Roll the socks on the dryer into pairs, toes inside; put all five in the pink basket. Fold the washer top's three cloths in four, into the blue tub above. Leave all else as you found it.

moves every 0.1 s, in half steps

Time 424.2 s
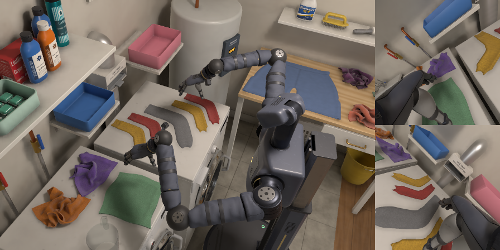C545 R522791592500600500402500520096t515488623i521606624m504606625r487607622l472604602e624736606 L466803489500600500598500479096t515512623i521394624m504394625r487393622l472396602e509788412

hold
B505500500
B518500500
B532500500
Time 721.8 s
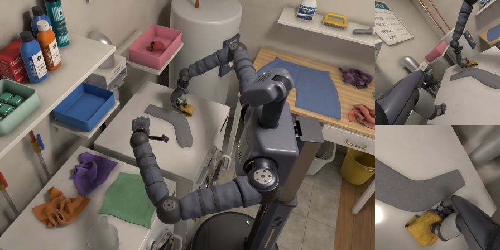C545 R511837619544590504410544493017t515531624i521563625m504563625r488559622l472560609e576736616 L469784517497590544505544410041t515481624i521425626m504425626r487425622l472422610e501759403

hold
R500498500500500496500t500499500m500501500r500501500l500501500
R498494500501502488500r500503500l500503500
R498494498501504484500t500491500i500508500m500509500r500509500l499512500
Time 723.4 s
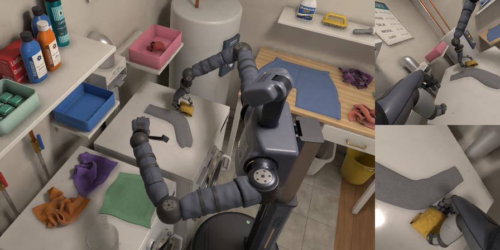C545 R515835618542591500409542501063t515508624i521586625m504586625r487586622l472590609e582737616 L469784517498590543505544410041t515481624i521425626m504425626r487425622l472422610e501759403

R510500495499502512500t500495500i500503500m500503500r500502500e532502502
R510500493499502514500t500493500i500508500m500507500r500507500l500505498e518482499
R510500495501502514500i500505500m500503500r500503500l500503499e508464495
R510500499501502514500t500493500i500508500m500508500r500509500l500506497
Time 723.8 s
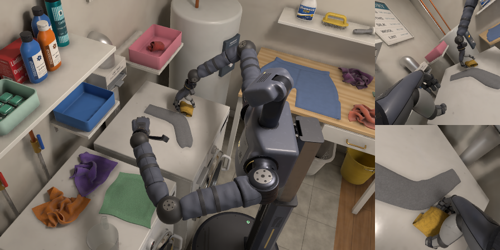C545 R517835617532595500405532503077t515501624i521593626m504592625r487593622l472594607e587734616 L469784517497590544505544410041t515481624i521425626m504425626r487425622l472422610e501759403

R510500499501502516500t500493500i500507500m500508500r500508500l500506497
R508502497501504518500t500494500
R508506499502504522500t500498500i499501500m500501500r500501499l499503499
R508510501502504524500t500499500i499501500m500501500r500501499l499504498
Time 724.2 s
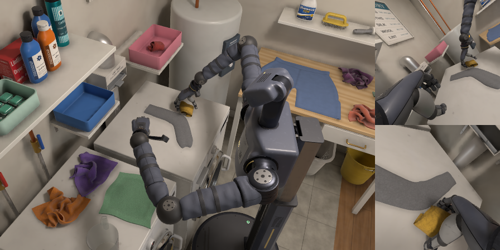C545 R518836617517599500402517505090t515494624i521599626m504599625r487599622l473597606e587726615 L469784517497590544505544410041t515481624i521425626m504425626r487425622l472422610e501759403

R508512499502504522500r500501500e514502501
R508512499501502520500e536524505
R504512498499502518500e549538506
R502510496499502514500e544540505
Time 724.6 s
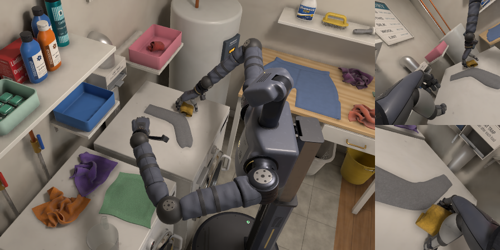C545 R519839616502600500400502507092t515493624i521601625m504600625r487601622l473598606e593730615 L469784518497590544505544410041t515481624i521425626m504425626r487425622l472422610e501759403

R502510498501500512500e536534501
R502508498503500510500e526526500
Re516514501
hold
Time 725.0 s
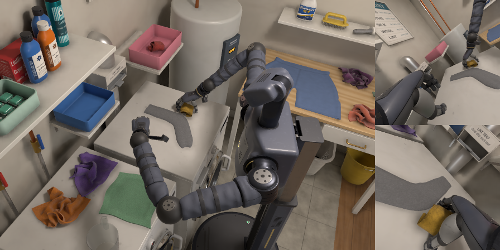C545 R519840616497600501400497508092t515493624i521601625m504600625r487601622l473598606e599735616 L469784517497590544505544410041t515481624i521425626m504425626r487425622l472422610e501759403

hold
hold
hold
R498500500t500503500i500496500m500497500r500497500l499500500
R496500500t500504501i500498501m501499500r500495500l500498501
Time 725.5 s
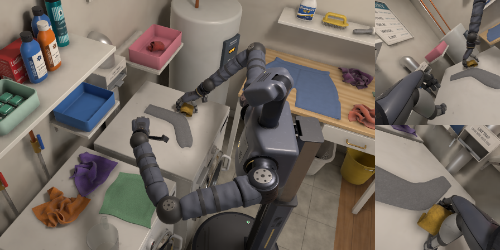C545 R518840616497600501400497508090t515494624i521599626m504600625r487600622l472597606e599736616 L469784517497590543505544410041t515481624i521425626m504425626r487425622l472422610e501759403

R494500500t500503500i500498500m500498500r500498500l500497501
R492500503t500504500i500492500m500495500r500496500l500495502
R492500503500500502500i500491499r500496500
R492500501t500507500i501492499m500492500r500492500l500496501
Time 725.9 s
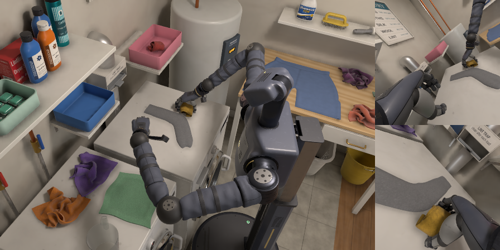C545 R517840616496600501400496508079t515499625i520591626m504595625r487595622l473590609e598736616 L469784517497590543505544410041t515481624i521425626m504425626r487425622l472422610e501759403

R492500501t500501500i501503500m500499500l500501500
R496500502t500506500i500501500m500498500r500495500l499500500
R496500502500500502500t500508500i500498500m500498500r500496500l499501499
Rt500508500
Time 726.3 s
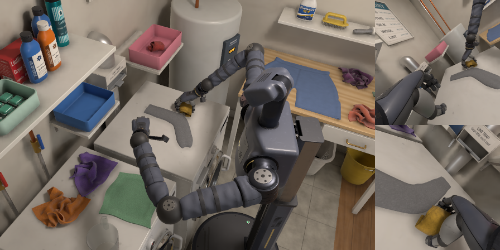C545 R516840617496600501400496508072t515504625i521590626m504591625r487588622l473587610e598737616 L469784517497590544505544410041t515481624i521425626m504425626r487425622l472422610e501759403

R498500500500500502500t500507500i500497500m500497500r500498500l500500499
R498500500500500504500t500506500i500496500m500497500r500497500l499500499
R496500500t500506500m500496500r500496500l499500499
R496502502500500504500t500506500i500496500r500496500l499500498
